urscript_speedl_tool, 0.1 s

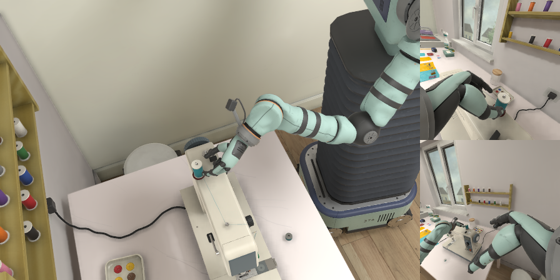R 22 736 1121, 21 65 -73, -91 -13 -38, 81, tips 13 -10 103, 18 89 104, 3 90 105. L -120 985 654, -80 58 13, 12 -6 99, 23, tips 13 -15 105, 13 -64 105, 5 -36 62. Camera 1298, -9 80 59, 99 11 0

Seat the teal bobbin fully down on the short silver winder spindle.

speedl(in_tool([0.000, 0.000, 0.000, 0.00, 0.00, 0.00]), a=5) # right
rq_move(0) # right
set_thumb([0.000, 0.000, 0.000]) # right
set_index([0.000, 0.000, 0.000]) # right
set_middle([0.000, 0.000, 0.000]) # right
speedl(in_tool([-0.125, -0.010, -0.179, 0.12, 0.03, -0.04]), a=5) # left
rq_move(187) # left
set_thumb([0.001, -0.012, 0.000]) # left
set_index([0.000, 0.000, 0.000]) # left
set_middle([0.000, 0.000, 0.000]) # left
